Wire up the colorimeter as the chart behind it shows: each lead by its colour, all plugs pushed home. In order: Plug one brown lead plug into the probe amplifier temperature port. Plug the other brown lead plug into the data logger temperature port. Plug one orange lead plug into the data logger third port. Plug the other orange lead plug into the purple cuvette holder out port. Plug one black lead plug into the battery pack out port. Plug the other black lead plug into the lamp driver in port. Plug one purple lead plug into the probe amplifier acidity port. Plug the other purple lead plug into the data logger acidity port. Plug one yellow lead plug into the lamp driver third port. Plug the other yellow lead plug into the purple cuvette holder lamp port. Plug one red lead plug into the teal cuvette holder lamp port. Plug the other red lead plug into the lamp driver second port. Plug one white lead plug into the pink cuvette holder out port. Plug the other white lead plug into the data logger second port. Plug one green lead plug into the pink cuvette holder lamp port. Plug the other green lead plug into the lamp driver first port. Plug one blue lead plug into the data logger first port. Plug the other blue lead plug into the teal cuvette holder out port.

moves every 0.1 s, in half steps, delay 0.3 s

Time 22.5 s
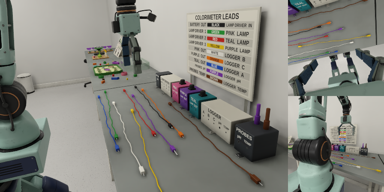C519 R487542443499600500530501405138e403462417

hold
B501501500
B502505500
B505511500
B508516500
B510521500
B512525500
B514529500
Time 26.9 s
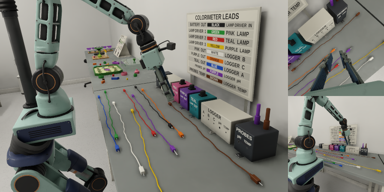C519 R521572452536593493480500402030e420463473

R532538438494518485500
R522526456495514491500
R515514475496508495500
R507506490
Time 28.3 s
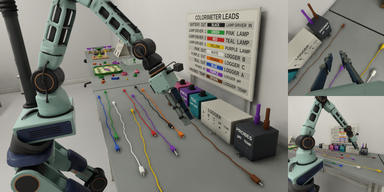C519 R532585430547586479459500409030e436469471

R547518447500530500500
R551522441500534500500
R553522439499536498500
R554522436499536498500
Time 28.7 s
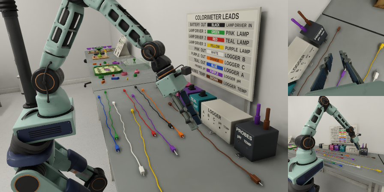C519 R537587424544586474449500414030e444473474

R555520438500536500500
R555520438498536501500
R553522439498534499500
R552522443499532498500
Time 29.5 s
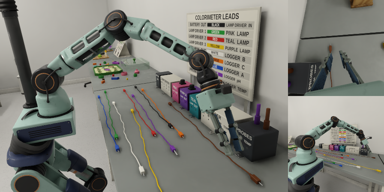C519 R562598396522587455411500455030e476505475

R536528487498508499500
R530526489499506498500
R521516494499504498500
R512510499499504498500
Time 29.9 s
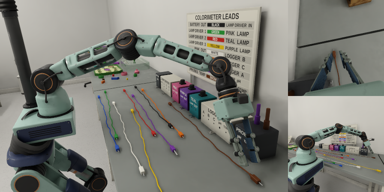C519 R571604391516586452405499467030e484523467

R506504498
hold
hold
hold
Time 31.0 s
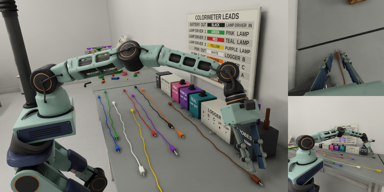C519 R575608390515586451404500471030e486533461

R498530501500502500500
R498522501
R500510500
hold
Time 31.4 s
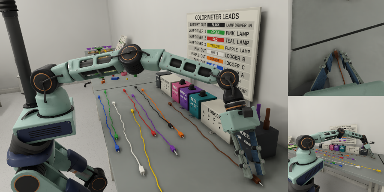C519 R574614390513586451403500474030e487536462

hold
R500506500500500500490
R500506500500500500490
R500506500500500500490
R499506498502500499477
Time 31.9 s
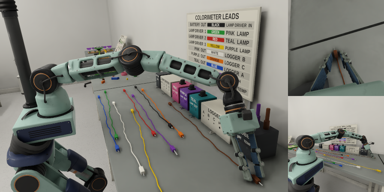C519 R574616390513586451403500475030e487537462

hold
hold
hold
R502504499500500500500
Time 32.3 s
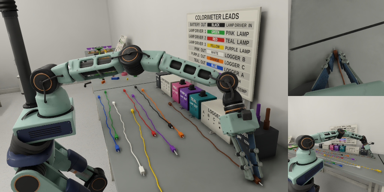C519 R574616390513586451403500475015e487537462

hold
hold
R502496499
R502484499
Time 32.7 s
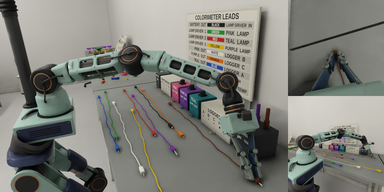C519 R574616390513586451403500475013e487537462

R500462500
R496448501500496500500
R493450504501490502500
R492458507501482502500
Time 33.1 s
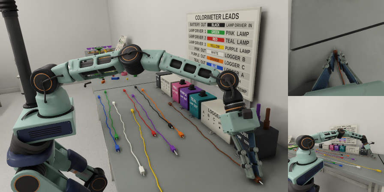C519 R574614390513586451403501475013e487536462

R488472510500474500500
R483486511500470500500e479436529
R481494512501466502500
R481496514501464502500
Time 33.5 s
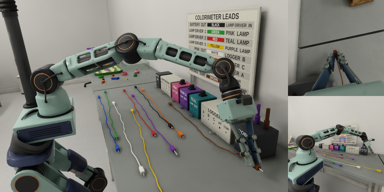C519 R573604391518586453406500465013e485526465

R481494512500466500500
R481494514500464500500
R483496513501464502500
R483496513501464502500
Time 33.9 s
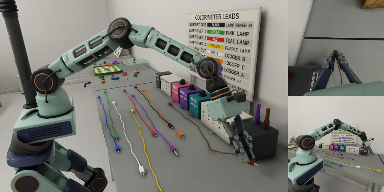C519 R569602394530586459419500442013e480512468

R484496515500464500500
R486496517502464499500
R491496517502464499500
R492496517500464500500
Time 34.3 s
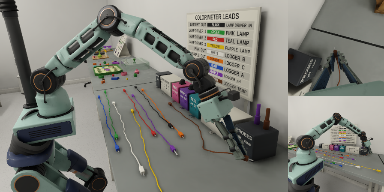C519 R565601397540586468438500422013e473500463

R495496518500464500500
R495496520502464501500
R495496520502464501500
R495496520502464499500
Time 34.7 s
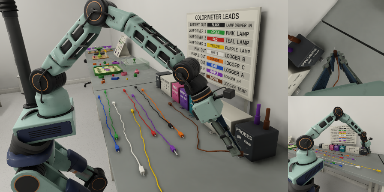C519 R563600401548586480461500408013e465493452

R495496520502464499500
R495496518500464500500
R499500519500466500500
R503508518502470499500
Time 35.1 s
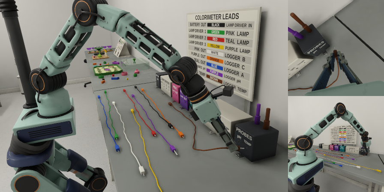C519 R562599406551586494487501401013e459491441

R509518518502474499500
R511524517502476499500
R515526514500480500500
R514526513500484500500
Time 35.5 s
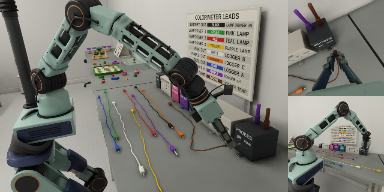C519 R562599409551586506509501400013e456493433

R511520509499490498500
R506510505499494498500
R501504502
hold
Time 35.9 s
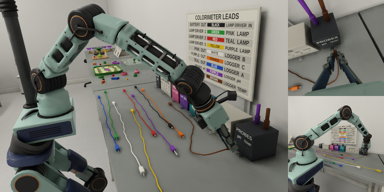C519 R565605413550585515526501403013e458499428

hold
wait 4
R506500498
R510500497
R513502494
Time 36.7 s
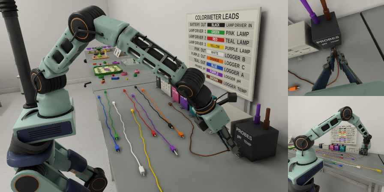C519 R565606413550585515528501404013e459501427

R515502494
R515502495
R515500500
R514500504
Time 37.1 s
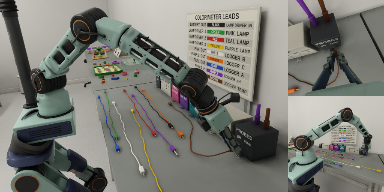C519 R567606412550585515528501404013e460502427

R514500504
R514500504
R514500504
hold
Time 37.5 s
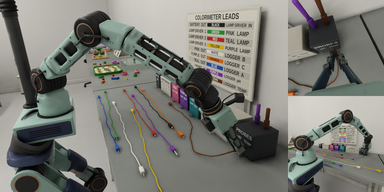C519 R570606412550585515528501404013e462505427

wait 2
R509500503
R516500504
R523500508
R528500509
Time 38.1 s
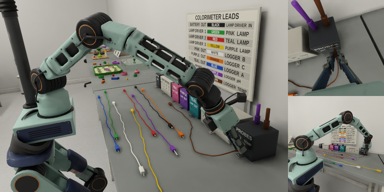C519 R572606413550585515528501404013e463506428

R532500509
R528500509
R528500509
hold
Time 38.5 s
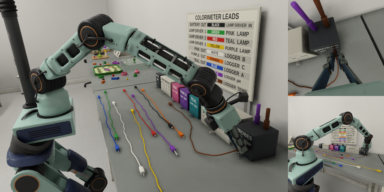C519 R573606413549586515528501404013e465507429

hold
R514500504
R500500500
R498500501
R500498500501500498517
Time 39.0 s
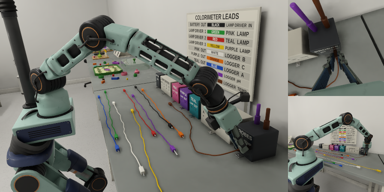C519 R573606413548586515528502404013e466508429

R501498502
R501498502500500500500
hold
hold
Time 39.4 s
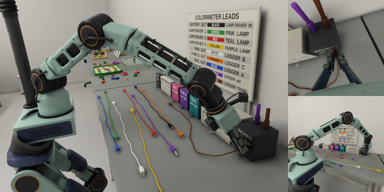C519 R573606413550585515528501404015e464507428

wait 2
R496492499
R491482497
R482466497
R476456503500498500500
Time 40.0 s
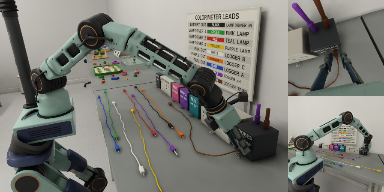C519 R573606413550585515528501404030e464506428

R468454520500492500500
R466462539501484502500
R468478568501478502500
R469494586499474502500
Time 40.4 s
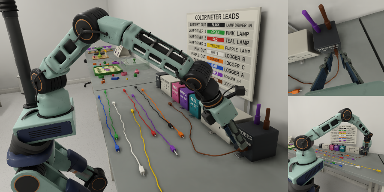C519 R570599413550585515528501404030e460501429

R468502597499470504500
R469504599499468504500
R469504601499468502500
R468502603499468502500
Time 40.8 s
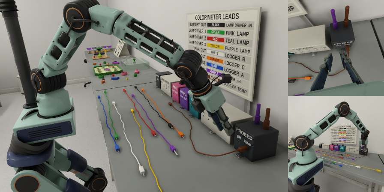C519 R563594424547585521540501408030e455493431

R467504601499468502500
R469504601501468502500
R470504603501468502500
R469504601499470502500
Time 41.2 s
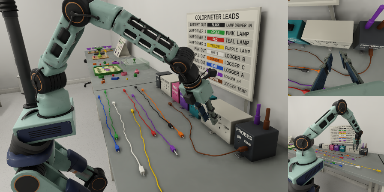C519 R555595449538587531563500422030e453489436

R469504599499470502500
R467504601499468502500
R469504599499468502500
R468504603499468502500
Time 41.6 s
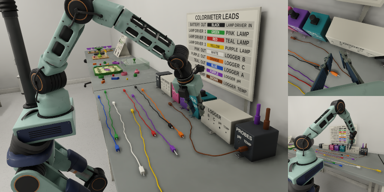C519 R548596471529588538579500439030e453487440

R469504599498470501500
R467502599498468501500
R469502599498468501500
R469504601498470501500
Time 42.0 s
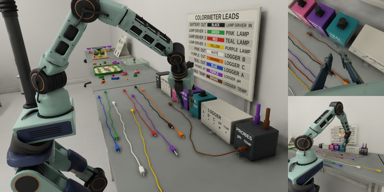C519 R541596493518589543592501460030e456486447

R470504603498470501500
R469504599498470501500
R474508589498470501500
R480514581498470501500
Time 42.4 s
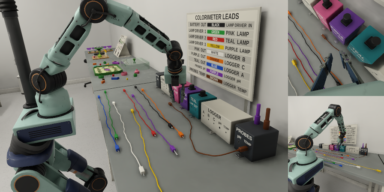C519 R533597515508589544598500483030e460487455

R490522565500474500500
R496528551500476500500
R502530537500480500500
R506526527500484500500
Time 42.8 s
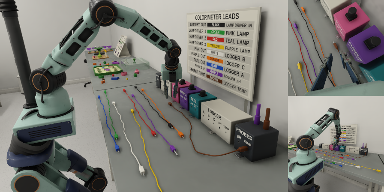C519 R527599535497590543600501506030e465491464

R505520517500488500500
R503512512502492499500
hold
hold
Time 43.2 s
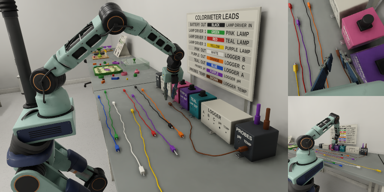C519 R527604543491590542598501520030e472499469

R500500500
hold
hold
hold
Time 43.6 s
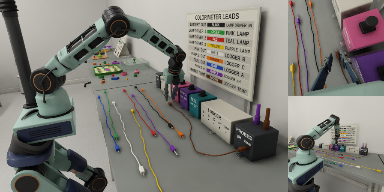C519 R528606545489590542597501525030e474501470

R502508499500498500500
R504518499500496500500
R506530498498496501500
R504534499498496501500
R502530499
R501522498
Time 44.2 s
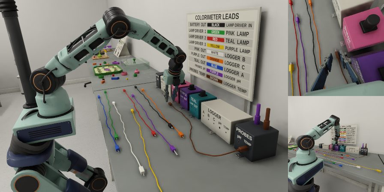C519 R528608545488590542597500526030e475503470

R502512499
R500508500500500500500
hold
R500508500500500500490
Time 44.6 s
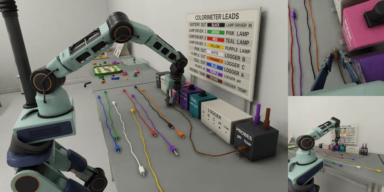C519 R529614545487590541596501528030e477507471

R500508500500500500490
R500508500500500500490
R500508500500500500474
hold
hold
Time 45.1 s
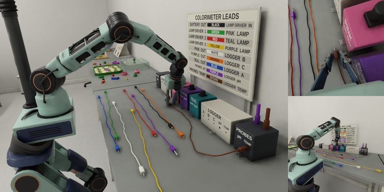C519 R529614545487590541596500528026e477507471

hold
hold
hold
hold
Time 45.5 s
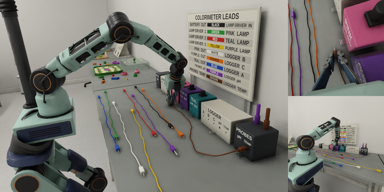C519 R529615545487590541596500528013e477507471

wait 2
R502496499
R502484499
R501462496500502500500
R501448489500504500500
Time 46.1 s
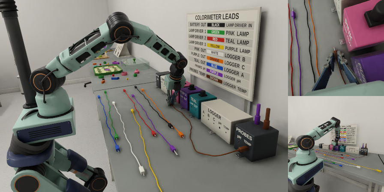C519 R529615545487590541596501528013e477507471

R502450472500510500500
R505460455500518500500
R507474433500528500500
R509486418500532500500
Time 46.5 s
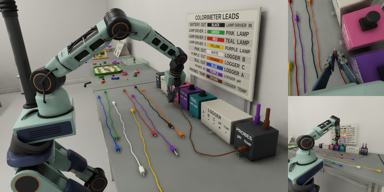C519 R529608544488590542596500527013e475503470

R509492412500534500500
R510496407500536500500
R510496407500538500500
R511496409498536501500
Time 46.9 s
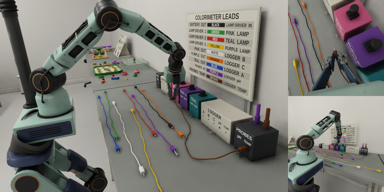C519 R531601531497590543600500508013e468494462

R511496409499536502500
R513496409499536502500
R515494410500536500500
R518496413500536500500
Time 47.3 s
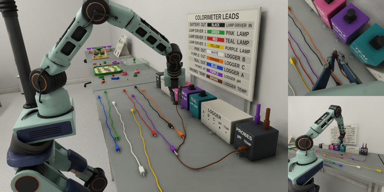C519 R533600513508590543599500483013e460487453

R523496414498536501500
R525496415498536501500
R526496413499538498500
R526496413500538500500
